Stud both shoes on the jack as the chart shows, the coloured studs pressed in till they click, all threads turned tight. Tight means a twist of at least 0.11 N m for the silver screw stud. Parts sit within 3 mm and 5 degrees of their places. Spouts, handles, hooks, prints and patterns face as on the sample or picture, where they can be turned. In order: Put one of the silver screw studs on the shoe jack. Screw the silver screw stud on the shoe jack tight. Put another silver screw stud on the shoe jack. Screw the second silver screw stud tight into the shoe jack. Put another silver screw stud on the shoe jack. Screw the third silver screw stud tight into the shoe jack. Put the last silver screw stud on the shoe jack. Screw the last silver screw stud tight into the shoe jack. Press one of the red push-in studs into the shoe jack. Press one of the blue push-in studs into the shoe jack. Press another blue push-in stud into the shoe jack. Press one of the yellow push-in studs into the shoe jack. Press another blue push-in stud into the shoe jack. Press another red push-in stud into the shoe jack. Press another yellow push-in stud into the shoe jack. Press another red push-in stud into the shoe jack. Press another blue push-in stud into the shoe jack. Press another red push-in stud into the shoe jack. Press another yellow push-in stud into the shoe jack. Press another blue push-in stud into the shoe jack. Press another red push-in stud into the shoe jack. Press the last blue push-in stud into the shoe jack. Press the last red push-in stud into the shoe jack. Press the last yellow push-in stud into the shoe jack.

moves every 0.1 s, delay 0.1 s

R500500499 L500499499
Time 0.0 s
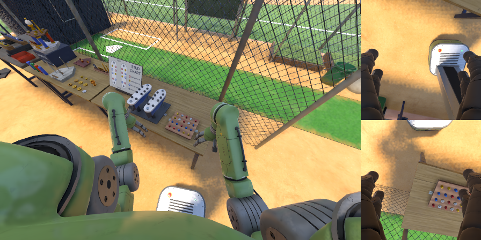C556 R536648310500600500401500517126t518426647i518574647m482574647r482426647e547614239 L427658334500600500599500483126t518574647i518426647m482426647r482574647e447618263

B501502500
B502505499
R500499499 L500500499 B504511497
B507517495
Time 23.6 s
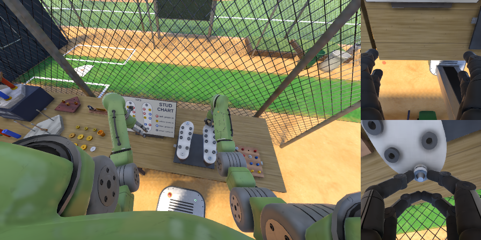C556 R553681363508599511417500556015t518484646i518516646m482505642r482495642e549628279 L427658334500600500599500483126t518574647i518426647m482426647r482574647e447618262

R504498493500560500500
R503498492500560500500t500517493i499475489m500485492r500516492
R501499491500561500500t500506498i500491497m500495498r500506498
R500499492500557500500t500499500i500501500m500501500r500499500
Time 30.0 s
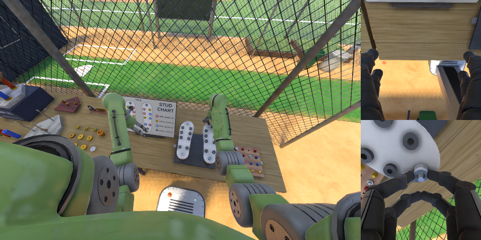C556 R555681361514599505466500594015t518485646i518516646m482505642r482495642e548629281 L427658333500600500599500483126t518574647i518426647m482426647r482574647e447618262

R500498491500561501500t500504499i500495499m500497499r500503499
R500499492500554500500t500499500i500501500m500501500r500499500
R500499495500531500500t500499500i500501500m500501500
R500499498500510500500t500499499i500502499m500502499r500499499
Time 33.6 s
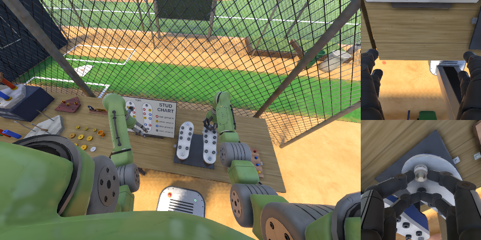C556 R548682356490599490570500429014t518485645i518516645m482504641r482495641e551619285 L427659333500600500599500483126t518574647i518426647m482426647r482574647e447619262

R497498505500555500500
R498498506501558500500
R500498506501560500500
R502498506500560500500
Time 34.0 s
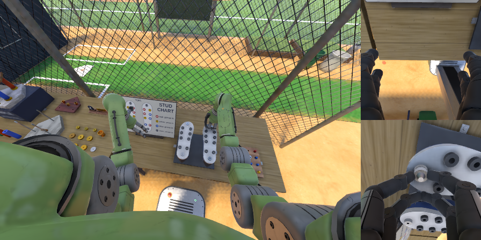C556 R547683360486599502486500401014t518485645i518516645m482504641r482495641e551625281 L427659333500600500599500483126t518574647i518426647m482426647r482574647e447619262

R503498505500559500500
R504498504500559500500
R506498503500559500500
R506498502500559500500
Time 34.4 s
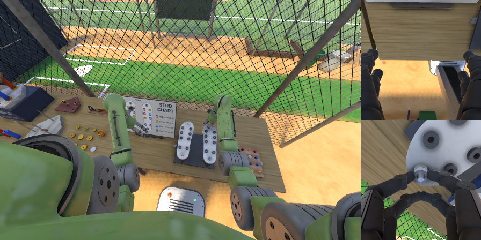C556 R549683363492599512416500446014t517485645i518516645m482504641r482495641e550629278 L427659333500600500599500483126t518574647i518426647m482426647r482574647e447619262

R507497501500559500500
R507497499500560500500
R507498497500560499500
R507498496500559500500
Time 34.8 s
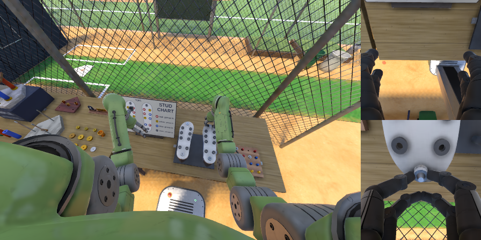C556 R552683363503599514402500520014t517485645i518516645m482504641r482495641e549630278 L427659333500600500599500483126t518574647i518426647m482426647r482574647e447619262

R506497495500559500500
R505497493500559500500
R503498492500559500500
R502498492500559500500t501538474i499449458m500461467
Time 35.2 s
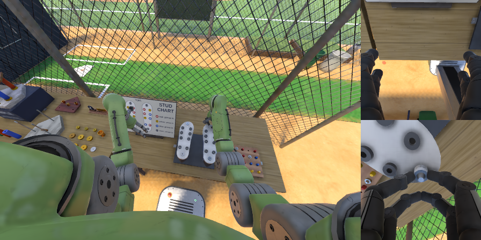C556 R555683361512599507452500588014t517485645i518516645m482504641r482495641e548630279 L427659333500600500599500483126t518574647i518426647m482426647r482574647e447619262

R501497493500548500500
R500497495500533500500
R500498496500525501500i499449458
R499498496500523501500i499449458
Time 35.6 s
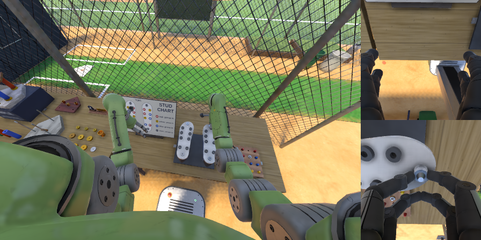C556 R555683359514599498517500599014t518485645i518516645m482504641r482495641e547628283 L427659333500600500599500483126t518574647i518426647m482426647r482574647e447619262

R499497497500516500500i499449458
R500497498500507500500i499449458
Ri499449458
Ri498449458
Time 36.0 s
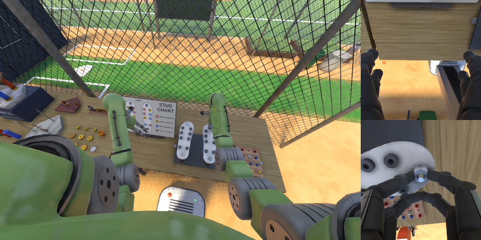C556 R555683358514599496531500595014t518485645i518516645m482504641r482495641e547628283 L427659333500600500599500483126t518574647i518426647m482426647r482574647e447619262

Ri498449458
Ri498449458
Ri498449458
R500496499i498449458
Ri498449458
Ri498449458
Ri498449458
Ri498449458
Rt501525487i498464479m500474483r500526483
Rt500505498i500493498m500495498r500505498
R500497498t500499500i500501500m500500501r500500501
R500497498t500499500i500501500m500501500r500499500
R500497498t500499499i500501499m500501499r500499499
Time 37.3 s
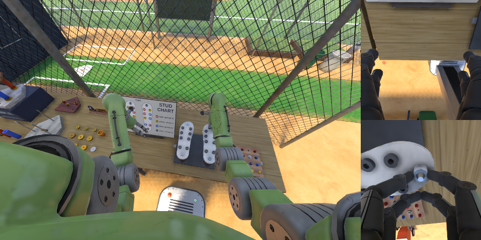C556 R555682358514599496531500595018t518483646i518517646m482506642r482494642e547628283 L427659333500600500599500483126t518574647i518426647m482426647r482574647e447619262

hold
R501498499
R501495499t500501500
R501490499500496501500m500502501r500498501
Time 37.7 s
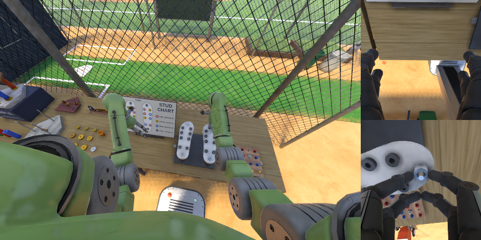C556 R555681358514599496531500595020t518482645i518518645m482507642r482492642e548628284 L427659334500600500599500483126t518574647i518426647m482426647r482574647e447619262

R502483499500488501500t500499501i500501501m500508503r500492503
R508478497500480501500t501498501m500510504r500490504
R520479491499477502500t501498501i500501501m500509503r500491503
R534484486499477502500t501498501i500501501m500506502r500494502
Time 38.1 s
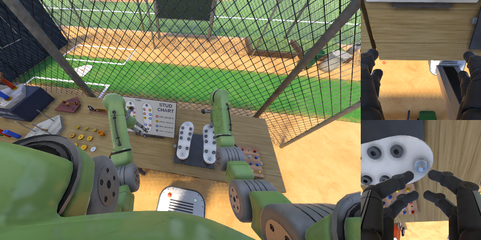C556 R557674358513599499511500599022t518481646i518519646m482515645r482485645e550627282 L427659333500600500599500483126t518574647i518426647m482426647r482574647e447619262

R544493481500477502500m500504501
R547503479500477501500r500498501
R547512479500477500500
R544519480500476500500
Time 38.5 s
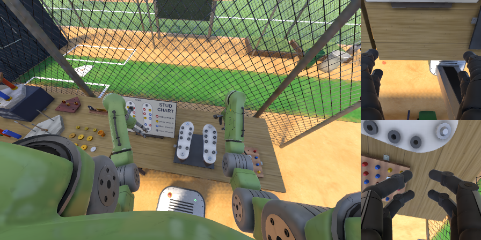C556 R573672351510599502481500598024t519480647i518520647m482519646r482481646e555629276 L427659334500600500599500483126t518574647i518426647m482426647r482574647e447619263

R541526482500476500500r500499500
R537532483500477500500
R534536484501477499500
R532538484501477499500
